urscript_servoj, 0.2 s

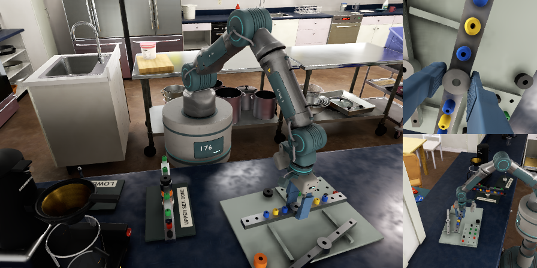R joints -9 47 90 0 43 -78, 637 98 78, 0 0 -100, -100 5 0, 39. Torso joints 316. Base. Camera 1120 -377 720, -81 29 -52, 34 94 -1
servoj([-0.1595, 0.8197, 1.5675, 0.0015, 0.7493, -1.3649])
rq_move(146)
set_torso([0.316])
set_base([0.000, 0.000, 0.0000])

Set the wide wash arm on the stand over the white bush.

servoj([-0.0917, 0.6987, 1.6821, 0.0003, 0.7574, -1.4057])
rq_move(173)
set_base([0.000, 0.000, 0.0002])
